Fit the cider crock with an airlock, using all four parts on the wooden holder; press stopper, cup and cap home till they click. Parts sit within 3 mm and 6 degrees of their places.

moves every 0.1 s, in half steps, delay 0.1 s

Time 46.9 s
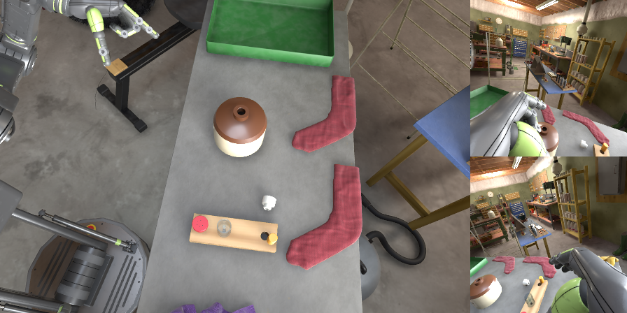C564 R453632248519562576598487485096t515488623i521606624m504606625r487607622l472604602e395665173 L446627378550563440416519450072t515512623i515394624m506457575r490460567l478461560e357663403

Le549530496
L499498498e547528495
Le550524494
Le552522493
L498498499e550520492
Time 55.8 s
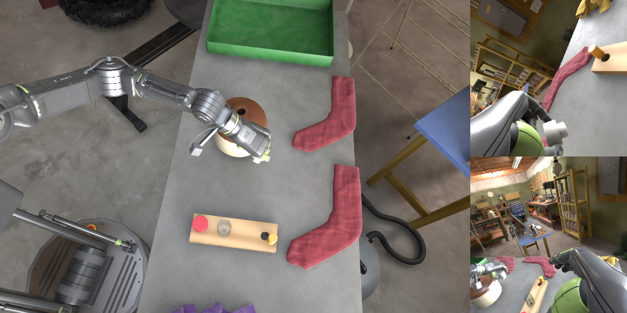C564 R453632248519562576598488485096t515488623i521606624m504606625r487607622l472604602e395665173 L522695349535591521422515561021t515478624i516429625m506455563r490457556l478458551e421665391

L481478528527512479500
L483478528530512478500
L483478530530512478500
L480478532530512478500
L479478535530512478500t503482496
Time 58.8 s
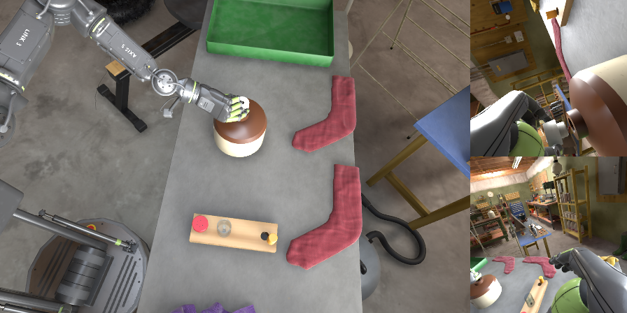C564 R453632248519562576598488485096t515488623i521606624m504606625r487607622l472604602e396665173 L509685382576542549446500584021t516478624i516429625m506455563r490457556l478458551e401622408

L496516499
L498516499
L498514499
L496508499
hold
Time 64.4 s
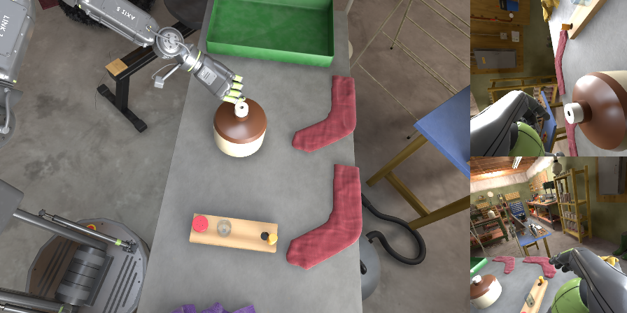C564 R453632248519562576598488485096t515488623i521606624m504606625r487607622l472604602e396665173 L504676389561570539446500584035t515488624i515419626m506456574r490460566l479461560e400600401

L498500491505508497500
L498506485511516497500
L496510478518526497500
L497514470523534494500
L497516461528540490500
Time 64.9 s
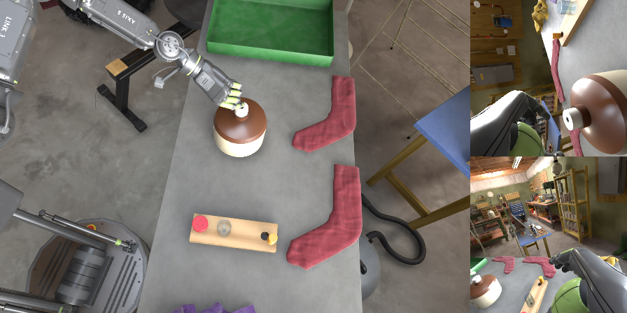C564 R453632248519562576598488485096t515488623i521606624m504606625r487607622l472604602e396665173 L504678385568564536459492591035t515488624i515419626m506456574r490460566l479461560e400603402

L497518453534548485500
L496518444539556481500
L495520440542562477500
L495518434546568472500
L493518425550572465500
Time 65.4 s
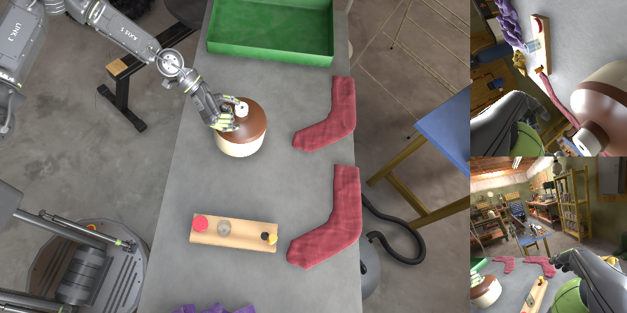C564 R453632248519562576598488485096t515488623i521606624m504606625r487607622l472604602e396665173 L505682370590541513504462593035t515488624i515419626m506456574r490460566l479461560e401613406

L489518419552576459500
L486516416556578454500
L486512414557578448500
L482512413557578444500
L480512415558578438500
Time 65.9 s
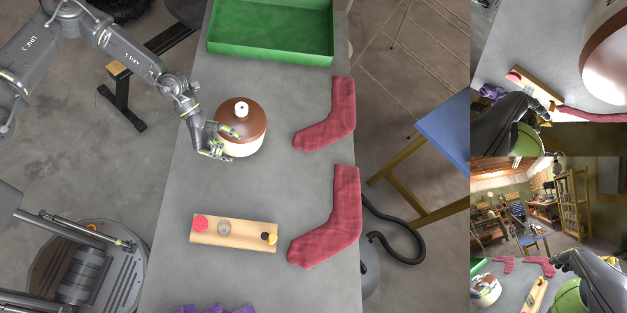C564 R453632248519562576598488485096t515488623i521606624m504606625r487607622l472604602e396665173 L502686345589507456529415545035t515488624i515419626m506456574r490460566l479461560e403631408

L481510419559576434500
L480510421560574432500
L480510427558568432500
L482512434559566430500e514564475
L486512442558562432500e513568471
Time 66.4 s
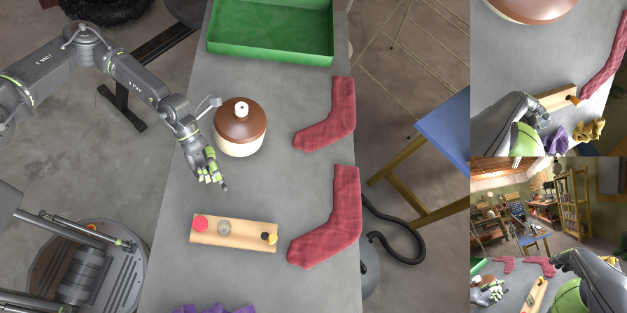C564 R453632248519562576598488485096t515488623i521606624m504606625r487607622l472604602e396665173 L495689322542503409478403486035t515488624i515419626m506456574r490460566l479461560e406651404

L492512450557554436500e514564469
L496510457556548438500e514560467
L500506465553542441500e514552467
L506504473550538446500e512546466
L509502478548532452500e512544466
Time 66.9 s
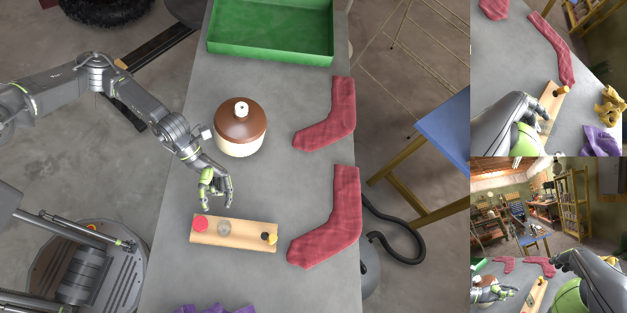C564 R453632248519562576598488485096t515488623i521606624m504606625r487607622l472604602e396665173 L494693310508539408420448471035t515488624i515419626m506456574r490460566l479461560e410668396

L510500482544526459500e512538468
L510498486538520463500e509532471
L509496490532516470500e508526475
L508498494526512476500e506522479
L506496495520510481500e505518483
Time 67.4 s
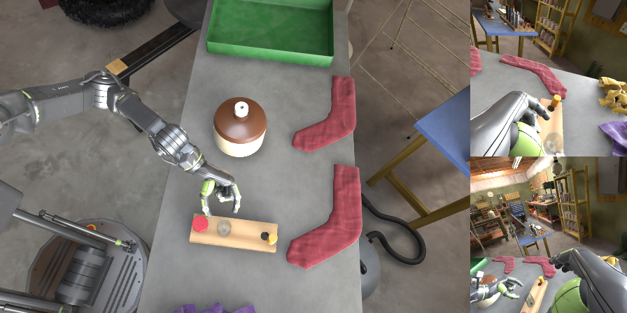C564 R453632248519562576598488485096t515488623i521606624m504606625r487607622l472604602e396665173 L497695306509567426403489479035t515488624i515419626m506456574r490460566l479461560e412677388

L503494497515506486500
L501496498509502492500
hold
hold
L498498499
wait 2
L498498499
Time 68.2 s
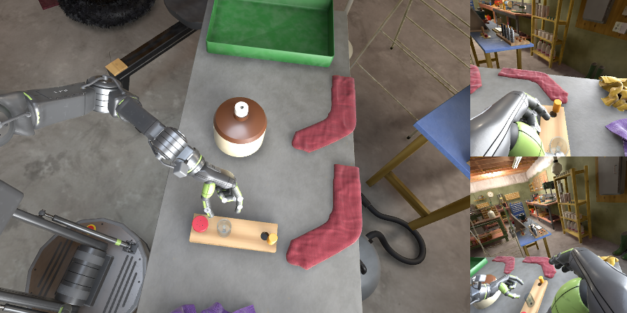C564 R453632248519562576598488485096t515488623i521606624m504606625r487607622l472604602e396665173 L498695306512573432402500482035t515488624i515419626m506456574r490460566l479461560e413680386

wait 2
L497514495500496500500
L497530489500490500500e490530476
L496536486500488500500e488536471
L497530489500488500500
L498518493
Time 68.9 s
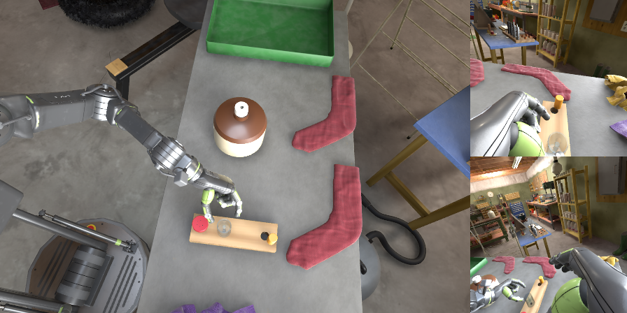C564 R453632248519562576598488485096t515488623i521606624m504606625r487607622l472604602e396665173 L498701304517573433403500475035t515488624i515419626m506456574r490460566l479461560e411684382

hold
hold
hold
L497504497
L498512493
L497522489
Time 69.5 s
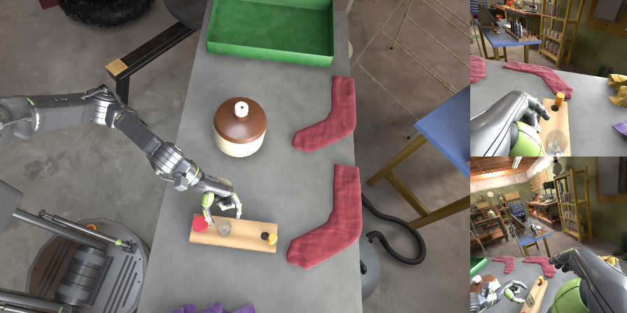C564 R453632248519562576598488485096t515488623i521606624m504606625r487607622l472604602e396665173 L498703303518573434404500474035t515488624i515419626m506456574r490460566l479461560e410687380

L496528486t500499500
L497524489t501494500i501505500m500500499r500500499
L498516493t500496500i500503500m500501500r500500501
L499508498t500493499i500506499m500500499r500500499l500500499
Lt499500500i499500500m500500501r500500501l501500500
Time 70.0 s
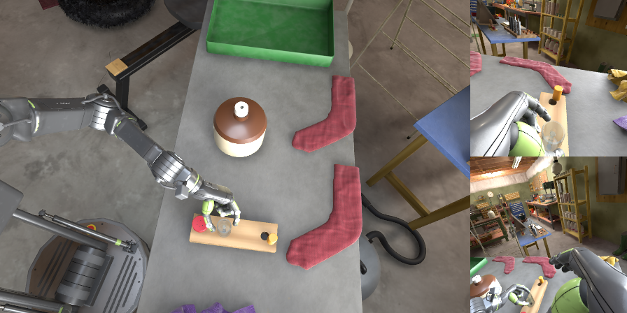C564 R453632248519562576598488485096t515488623i521606624m504606625r487607622l472604602e396665173 L498710301518573434404500474029t515484624i515423626m506457574r490460566l479461560e409690378

Lt500501500i500499500
Lt500497500i500504500
hold
Lt500495500i500505500
Lt500496500i500505500
Lt500498500i500503500r500500499
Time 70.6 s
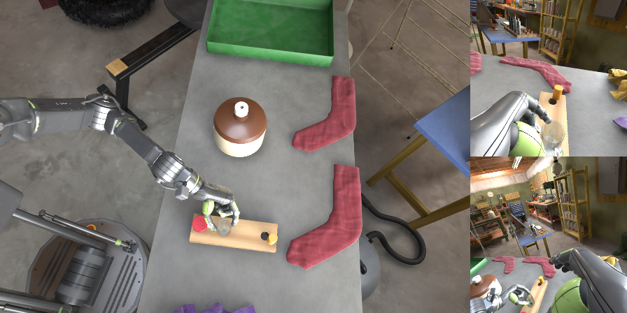C564 R453632248519562576598488485096t515488623i521606624m504606625r487607622l472604602e396665173 L498710301518573434404500474022t515479624i515427626m506457575r490460567l479461560e409690378

Lt501492498i501509498m500500498r500500498l500500498
Lt501485497i502515496m500500497r500500497l500500497
Lt501484496i502516496m500500497r500500497
Lt501483496i502516496m500500497r500500497l501500497
Lm500500497r500500497
Li502516496m500500497r500500497l501499498
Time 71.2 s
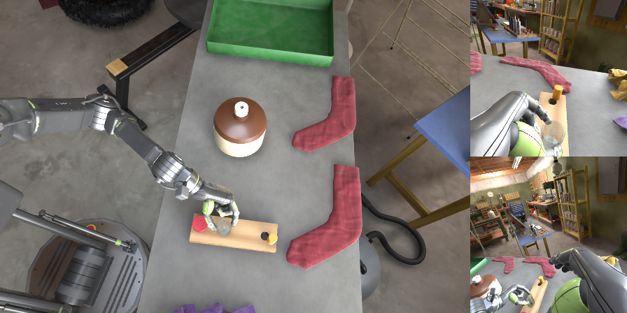C564 R453632248519562576598488485096t515488623i521606624m504606625r487607622l472604602e396665173 L498710301518573434404500474020t515478624i515429625m506456571r490460563l479461556e409690378

Lm500500497r500500497l500500498
hold
L498494499m500500497r500499497l500500498
L498486499
L498476499t502483496m500500497
L498464501m500499498r499499499l500499499
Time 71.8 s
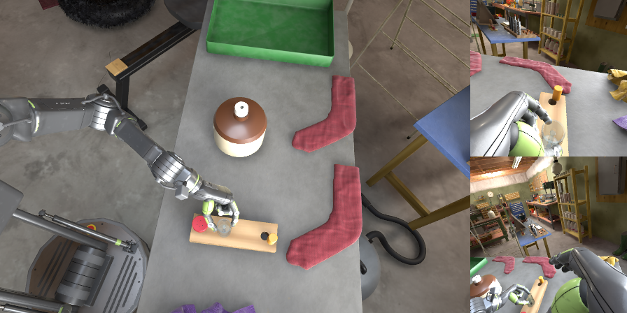C564 R453632248519562576598488485096t515488623i521606624m504606625r487607622l472604602e396665173 L498709301518572433404500474020t515478624i515429625m506456566r491460558l479460552e409689378

L498454508
L502448528
L505442552500498500500m500499499r500499499l500499499e502466534
L507438573500494500500
L507438588500492500500
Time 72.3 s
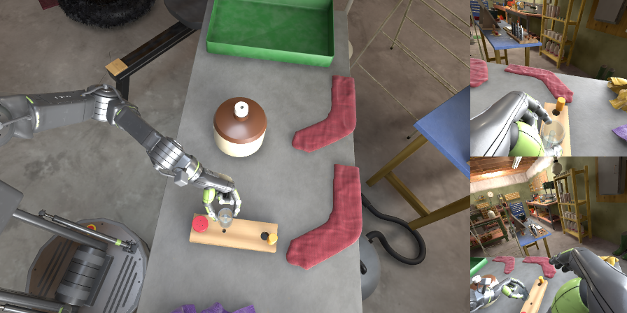C564 R453632248519562576598488485096t515488623i521606624m504606625r487607622l472604602e396665173 L499697307518573434404500473021t515478624i515429625m506455563r490459557l478459551e411684383

L510440593500490500500
L509444595500488500500
L509446595500488500500
L510448593500488500500e476450539
L509450595500488500500e476456532
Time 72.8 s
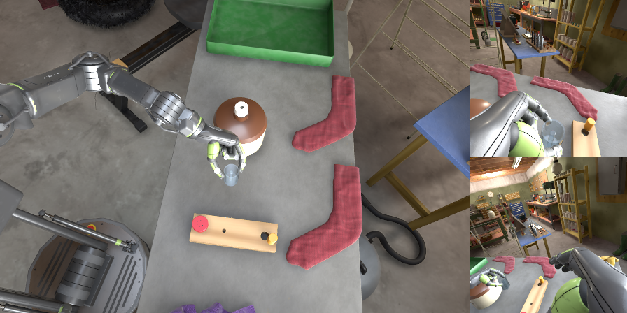C564 R453632248519562576598488485096t515488623i521606624m504606625r487607622l472604602e395665173 L502682333525573436407499463021t515478624i515429625m506455563r490458556l478459551e406667398

L508454597500488500500
L510456597500488500500
L510456597500488500500
L509460601500490500500
L510468599500492500500
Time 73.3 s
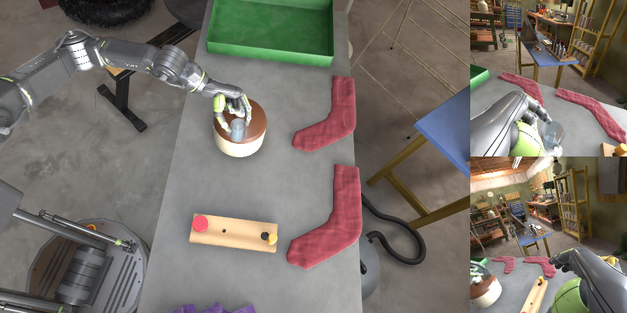C564 R453632248519562576598488485096t515488623i521606624m504606625r487607622l472604602e396665173 L506670360532572439412499453021t515478624i515429625m506455563r490458556l478459551e400658405

L510478593
L507490580
L505502552
L503510526
L498508508t503483496r500499500
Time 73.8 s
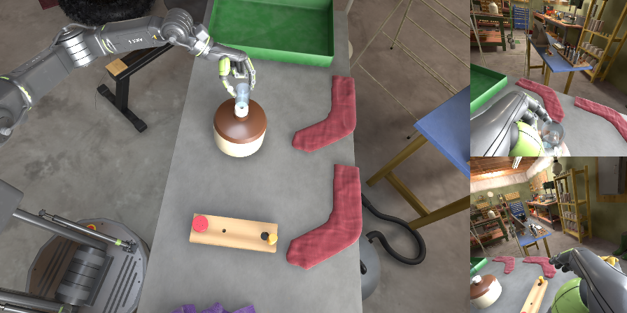C564 R453632248519562576598488485096t515488623i521606624m504606625r487607622l472604602e395665173 L509667383534572440414498450021t515478624i515429625m506455563r490458556l478459551e399656405

hold
L496498499
hold
hold
L497502495502500499500
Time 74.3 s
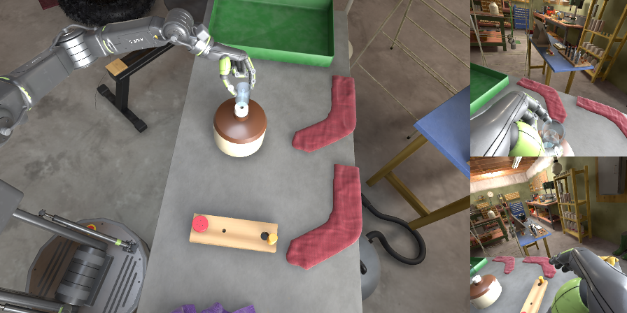C564 R453632248519562576598488485096t515488623i521606624m504606625r487607622l472604602e395665173 L509668384534573440414499450021t516478624i515429625m506455563r490457556l478459551e399657405

L498506493505500497500
L497510495
L497510497
L496516499
L498518499
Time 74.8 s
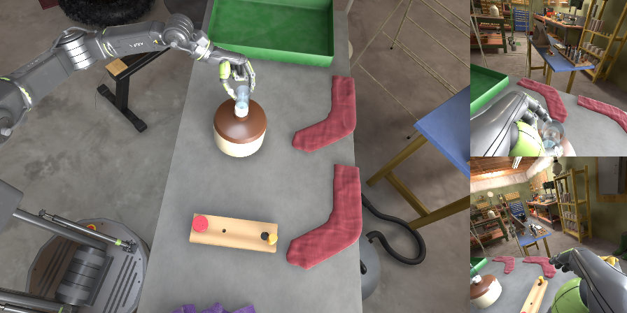C564 R453632248519562576598488485096t515488623i521606624m504606625r487607622l472604602e395665173 L510671383534573442414501450021t516478624i515429625m506455563r490457556l478459551e398658405

L498518499
L498512499
L496506499
hold
hold
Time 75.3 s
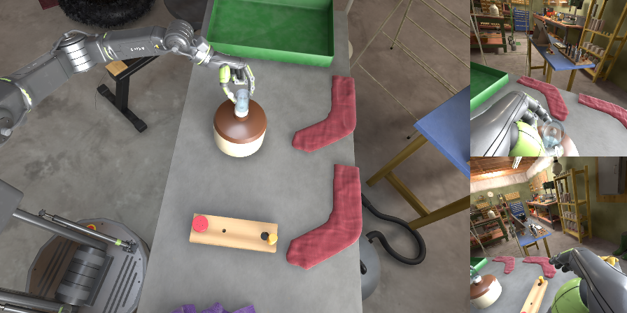C564 R453632248519562576598488485096t515488623i521606624m504606625r487607622l472604602e395665173 L509675384535573442414501450021t516478624i516429625m506455563r490457556l478459551e398661404

Lt500483496
Lt500487498i501512498
Lt500496499i500504499
Lt500501500i500499500
Lt500503500i500497500
Lt500505500i500495500
Lt499509500i500491500m500501505r500501502l500500503
Lt499507500i500493500m500502507r500502506l500501503
Lt499504500m500502507r500501504l501502506
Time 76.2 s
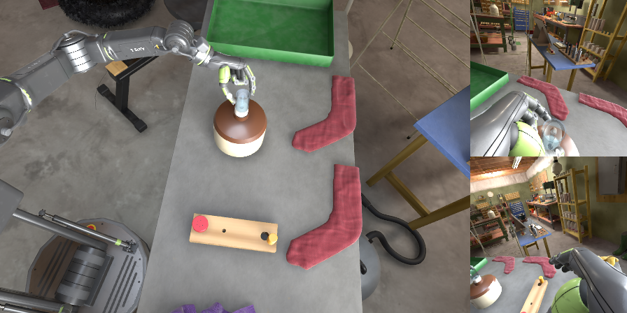C564 R453632248519562576598488485096t515488623i521606624m504606625r487607622l472604602e396665173 L510676384534574442414500450030t516484624i515423625m506455564r490458557l478459551e398661404

Lm500500506l500501504
Lm500500504r500500502l500500503
L499494498m500500503l500500502
L499486498r500500502
L497474497r500500502
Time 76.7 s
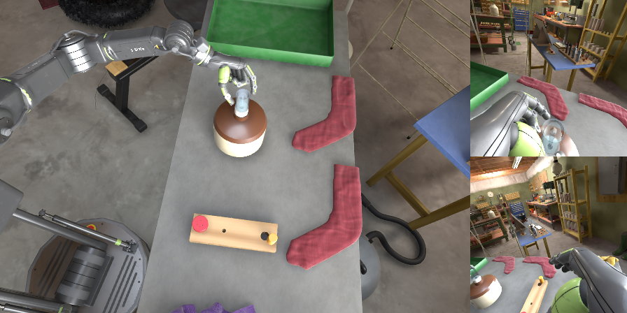C564 R453632248519562576598488485096t515488623i521606624m504606625r487607622l472604602e395665173 L510675383534573442414501450035t515488624i515419625m506457573r490459562l478460557e398661404

L489464495r500500502l501500501
L482460490r500500502
L470474483
L461490476499500502500r500501501l500501501
L468508482r500501501
